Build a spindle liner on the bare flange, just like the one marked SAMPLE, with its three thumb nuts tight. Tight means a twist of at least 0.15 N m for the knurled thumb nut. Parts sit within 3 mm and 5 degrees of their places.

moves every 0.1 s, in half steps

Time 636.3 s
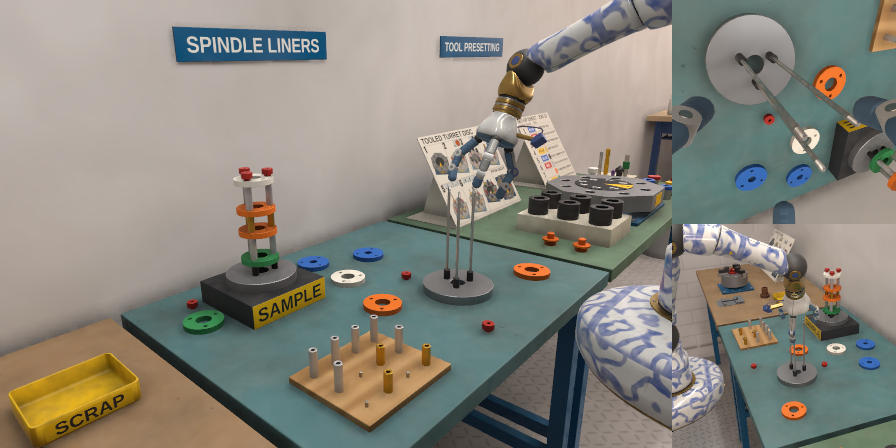C517 R569558505461591484410458484104t500440647i552530647m448530647e646475458

R465458500491536489500
R465468500492536491500
R466476501492536491500
R468482500492536491500
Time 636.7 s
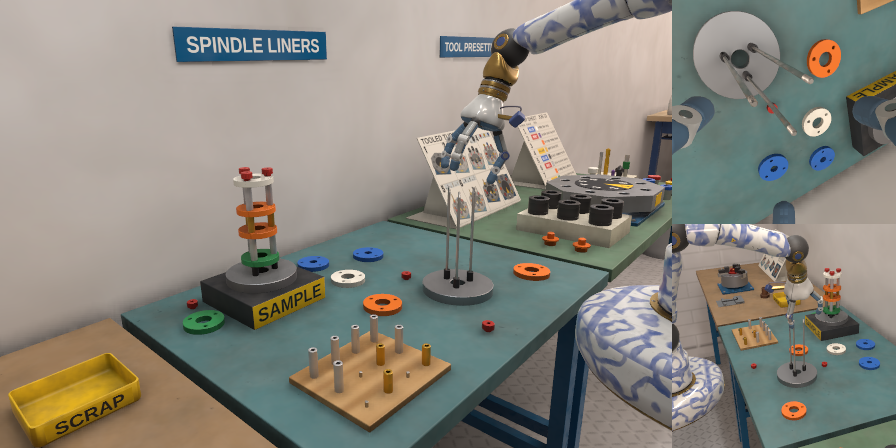C517 R562550505464593488407465511104t500440647i552530647m448530647e640474456

R469488499492536491500
R468490498495536491500
R468492498496536493500
R469494499496538493500
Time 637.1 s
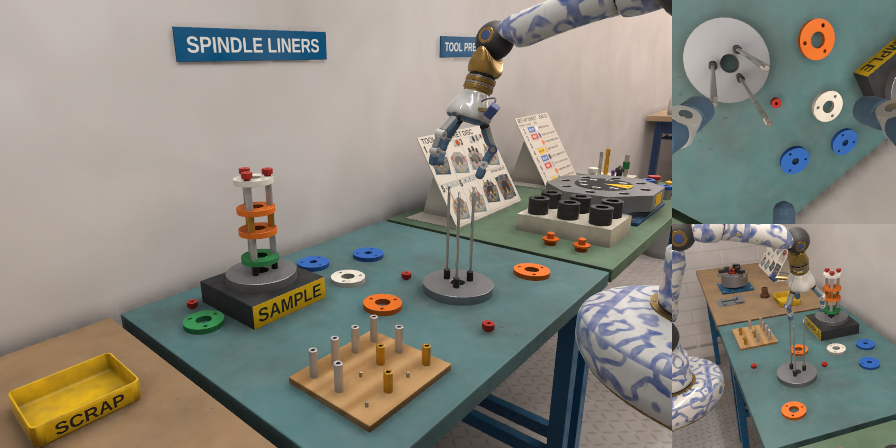C517 R556548505468594493411472537104t500440647i552530647m448530647e636475456

R470498501496538493500
R471500498496538493500
R473504497496536493500
R471506498497536495500
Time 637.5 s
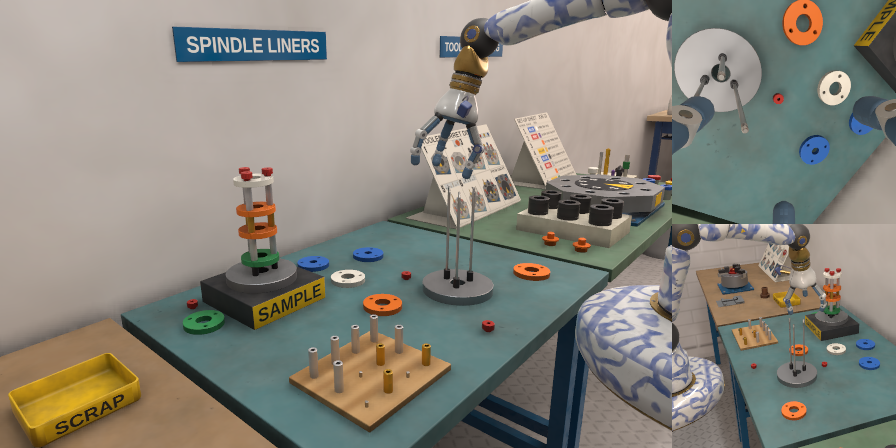C517 R550548505471596498423478561104t500440647i552530647m448530647e631475457

R472508500497538495500
R474510499497538495500
R474512499498538497500
R474514499498538497500
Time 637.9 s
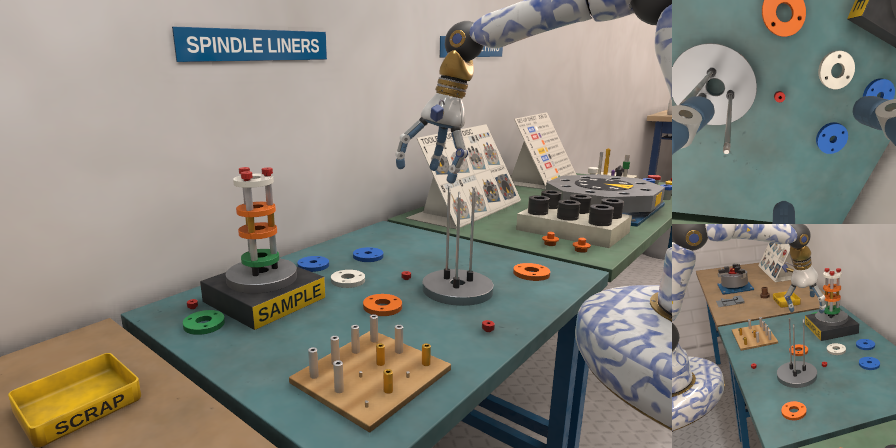C517 R544550505475597503442483580104t500440647i552530647m448530647e626476458

R474516499498538497500
R474518499500538496500
R476518498501538497500
R476520498500538500500e480508505
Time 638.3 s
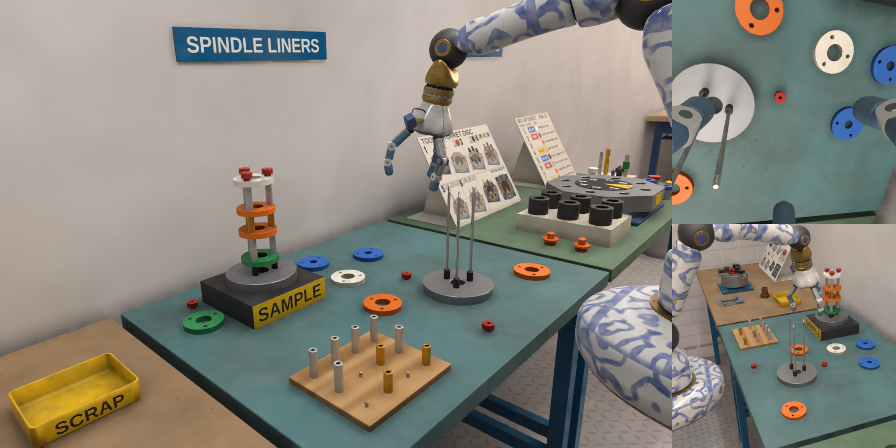C517 R539554505479597508466485593104t500440647i552530647m448530647e620478458

R476522498500538500500
R477524500502538499500
R476526498502538499500
R476528498500538500500
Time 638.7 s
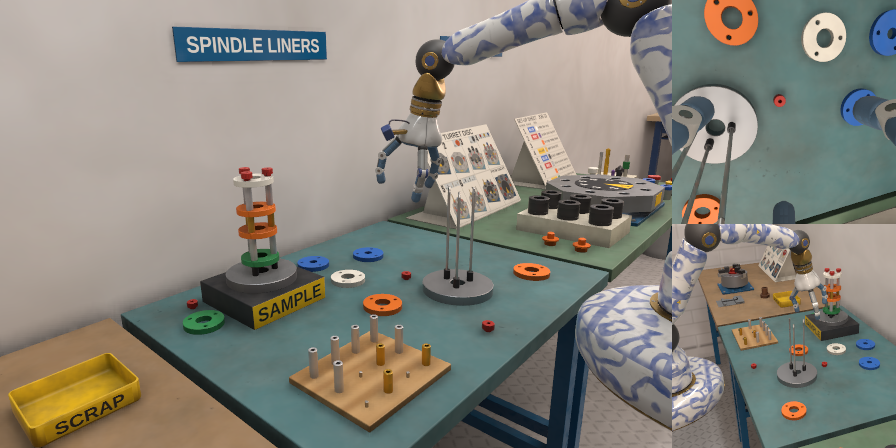C517 R534559505483598514493485599104t500440647i552530647m448530647e615480459

R477528500501538502500
R478530499503538501500
R478530499503538501500
R478532499504538502500
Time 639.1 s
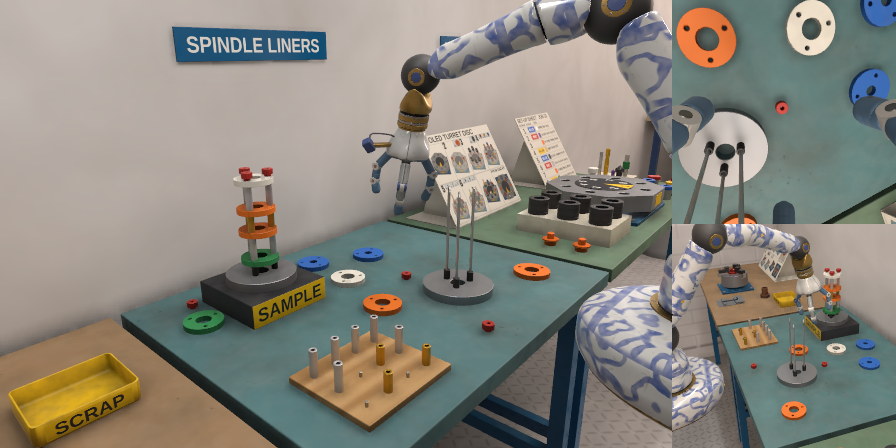C517 R529566505487597518520485597104t500440647i552530647m448530647e608483459

R478534499504538502500
R478534499504538502500
R477536500505538504500
R478540499505536504500
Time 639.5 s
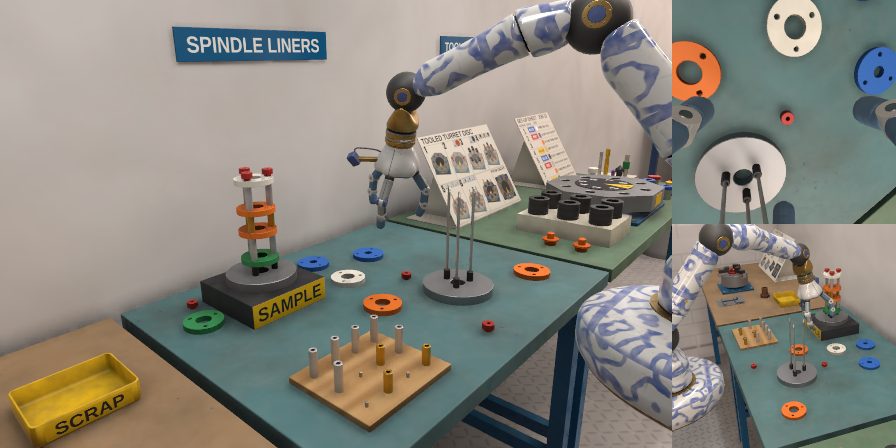C517 R525573505491597524547483587104t500440647i552530647m448530647e601486458

R477542497505536504500
R477546497506538506500
R477554500506538506500
R478562499506536506500e461532500
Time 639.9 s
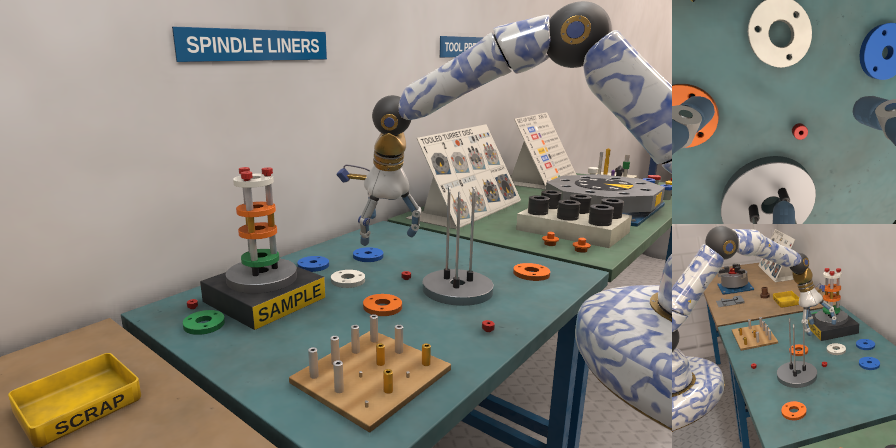C517 R520583505495596529569483570104t500440647i552530647m448530647e592492457

R481568499506530506500
R486568499503524505500
R492558498502514503500
R496542498501506502500
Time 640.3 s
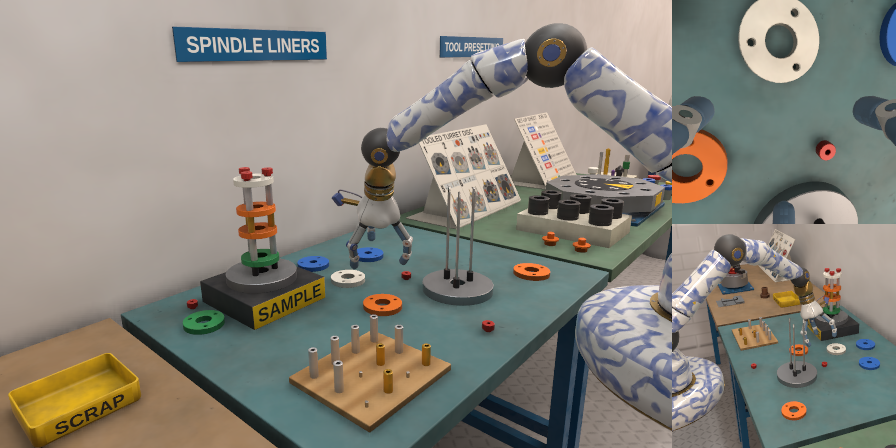C517 R517597505497595531581484556104t500440647i552530647m448530647e585499458

R500522500501502502500
hold
hold
hold
hold
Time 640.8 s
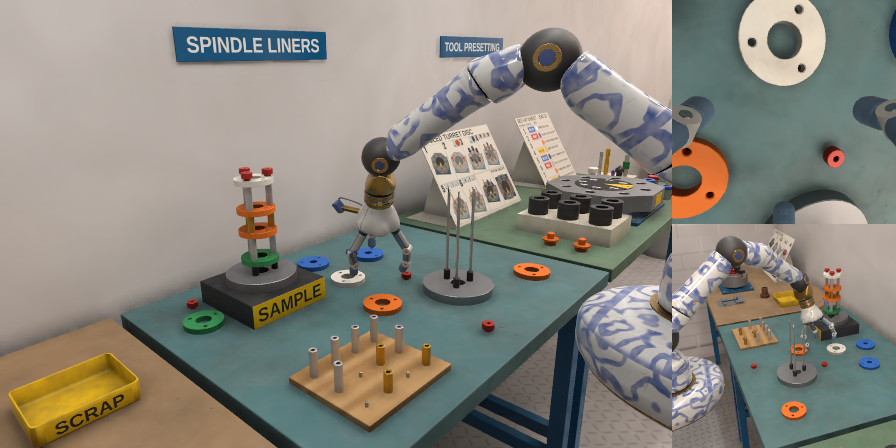C517 R517600505497595532582484556104t500440647i552530647m448530647e584500458

hold
B500502500
B500507500
B500514500
B500521500
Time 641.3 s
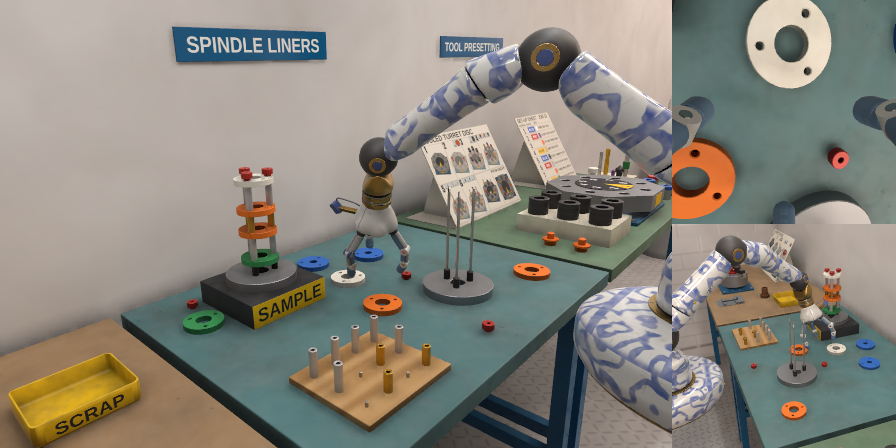C517 R515600503497595532582484556104t500440647i552530647m448530647e582500456

B500528500
B500534500
B500539500
B500543500
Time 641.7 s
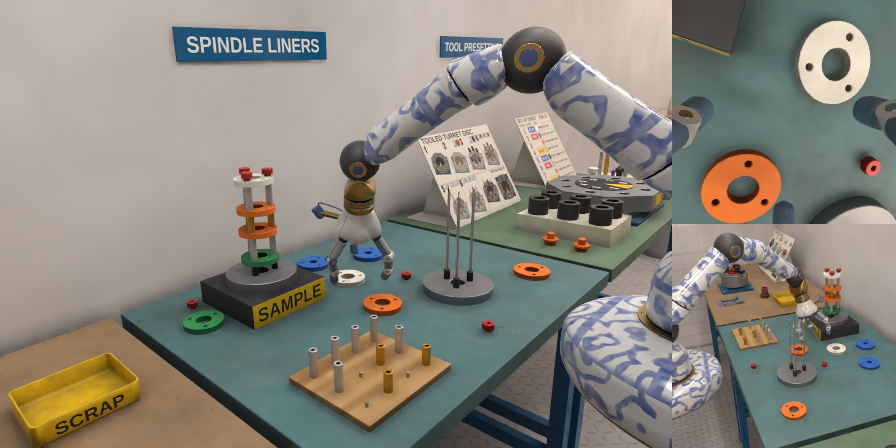C517 R505600494497595532582484556104t500440647i552530647m448530647e572500446

B500547500
B500551500
B499554500
B499555500
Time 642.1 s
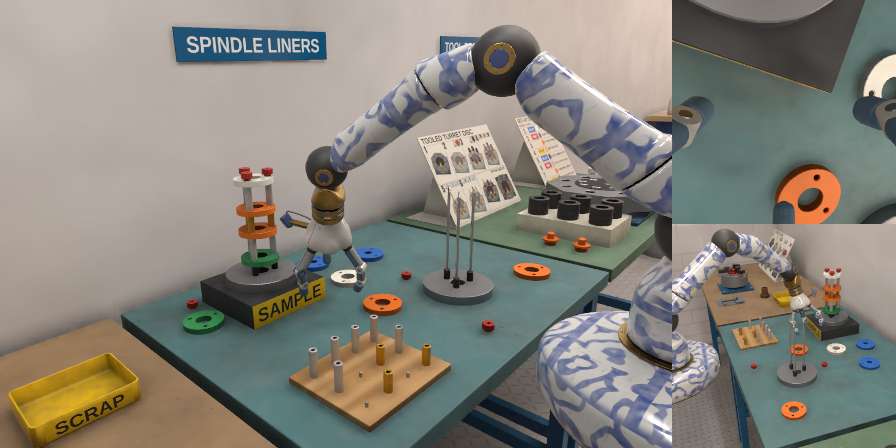C517 R489600479497595532582484556104t500440647i552530647m448530647e556500432

B500555501
B500554501
B500553500
B500550500
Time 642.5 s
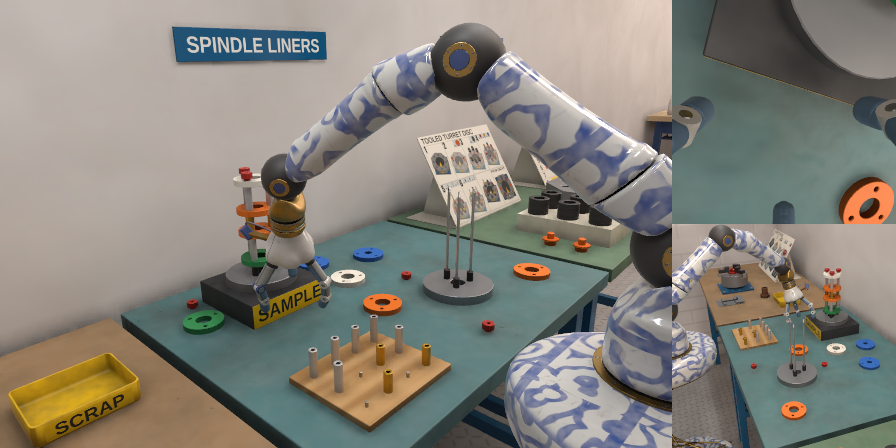C517 R473600464497595532581484556104t500440647i552530647m448530647e540500417

B500547500
B500543500
B500538500
B500532500
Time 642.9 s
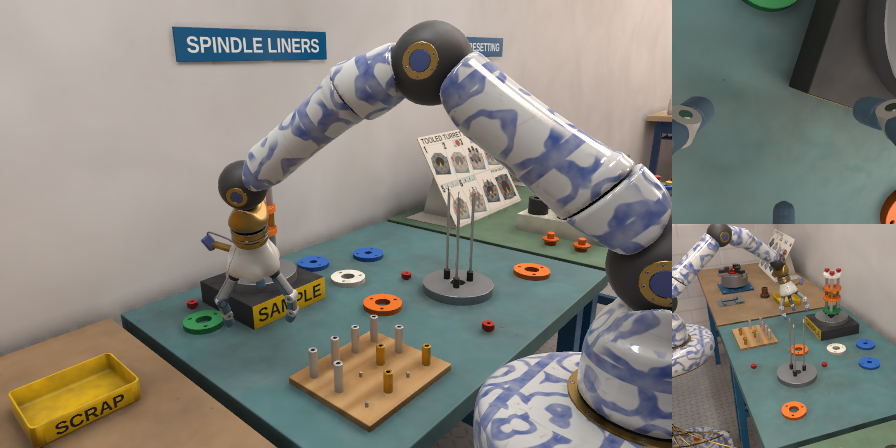C517 R459600451497595532581484556104t500440647i552530647m448530647e526500404

B500526500
B500520500
B500513500
hold
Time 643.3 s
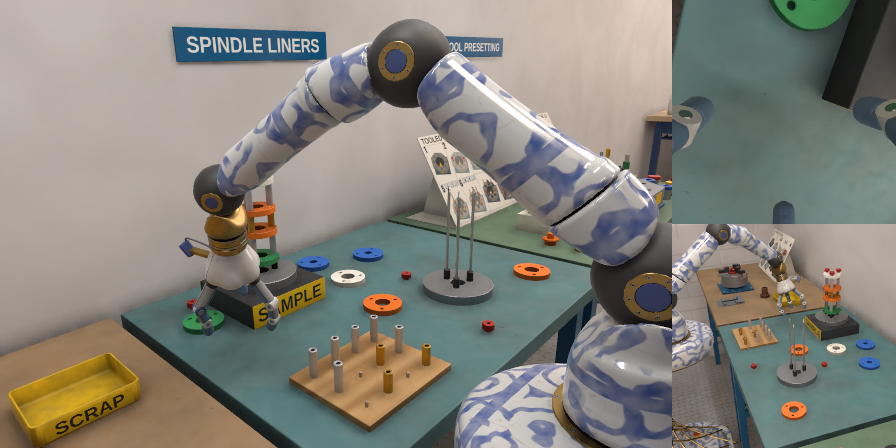C517 R453600445497595532581484556104t500440647i552530647m448530647e520500398

hold
hold
hold
R491492508503500501500
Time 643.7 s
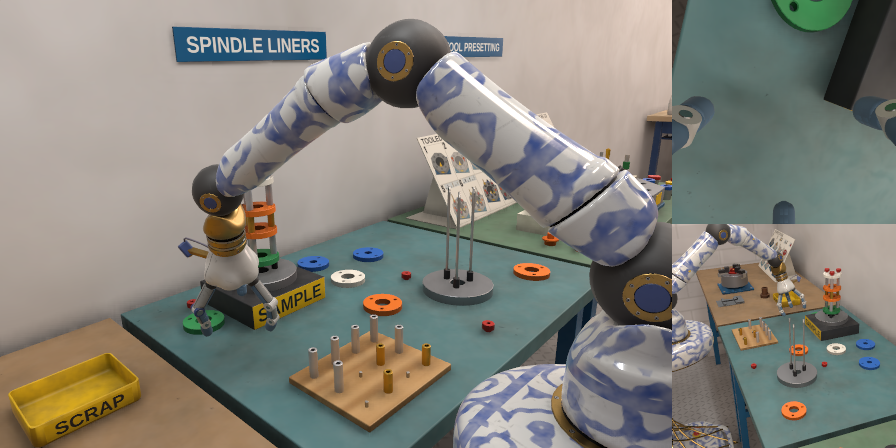C517 R453600445497595532581484556104t500440647i552530647m448530647e520500398

R482486520507500500500
R466486534513500502500
R452492549519500501500
R439498561524500502500
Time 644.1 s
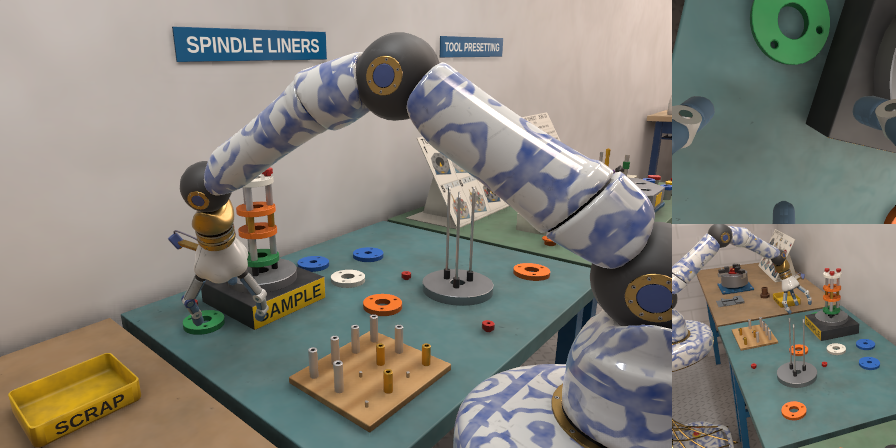C517 R446597452496592539582480554104t500440647i552530647m448530647e516504398

R432502565525500504500
R433504564525500504500
R437508562525498504500
R445514553523498503500
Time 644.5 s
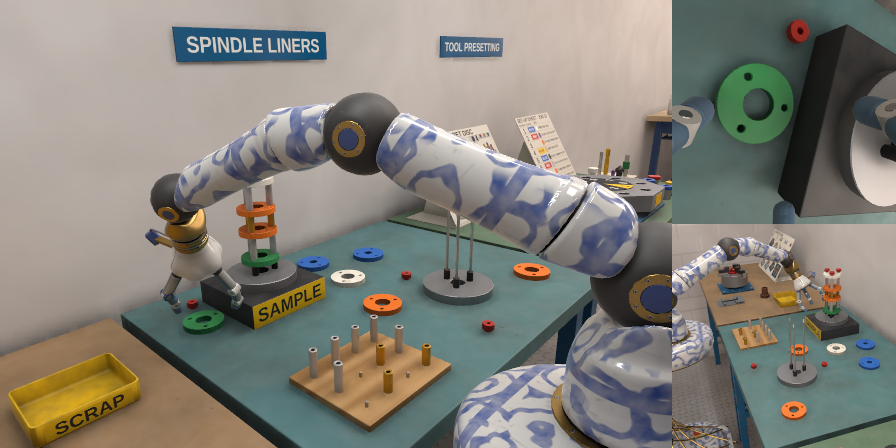C517 R432598466495584554582473550104t500440647i552530647m448530647e506521399

R459516540518498503500
R475520524
R488522512505500501500
R496516505
